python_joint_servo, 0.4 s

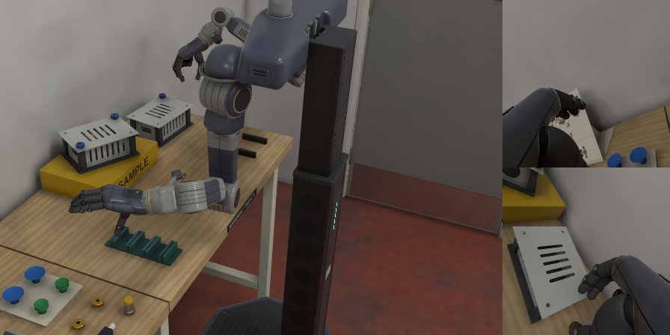R joints 77 50 -63 99 67 -84 -27, 464 -338 1038, 0 0 -100, 85 52 0, 37, tips 15 21 124, 24 73 125, 6 73 125, -10 40 66, -22 39 60. L joints 73 4 25 116 72 -87 -59, 262 518 1077, 61 21 -77, -72 -26 -64, 96, tips 15 12 123, 21 -106 124, 4 -106 125, -13 -107 122, -28 -104 102. Torso joints 680. Base. Camera -513 1530 2009, 31 -79 -54, -92 -39 4
right.servo_j([1.347, 0.869, -1.091, 1.727, 1.166, -1.463, -0.465])
right.gripper.move(0.037)
right.move_thumb(0.015, 0.021, 0.124)
right.move_index(0.024, 0.073, 0.125)
right.move_middle(0.006, 0.073, 0.125)
right.move_ring(-0.010, 0.040, 0.066)
right.move_little(-0.022, 0.039, 0.060)
left.servo_j([1.278, 0.066, 0.437, 2.016, 1.253, -1.524, -1.036])
left.gripper.move(0.096)
left.move_thumb(0.015, 0.012, 0.123)
left.move_index(0.021, -0.106, 0.124)
left.move_middle(0.004, -0.106, 0.125)
left.move_ring(-0.013, -0.107, 0.122)
left.move_little(-0.028, -0.104, 0.102)
torso.move(0.680)
base.move(0.000, 0.000, 0.000)

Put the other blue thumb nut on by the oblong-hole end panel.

right.servo_j([1.483, 0.799, -1.177, 1.679, 1.301, -1.526, -0.881])
right.move_thumb(0.015, 0.021, 0.125)
right.move_ring(-0.010, 0.040, 0.065)
right.move_little(-0.021, 0.039, 0.060)
left.servo_j([1.277, 0.065, 0.437, 2.015, 1.253, -1.522, -1.038])
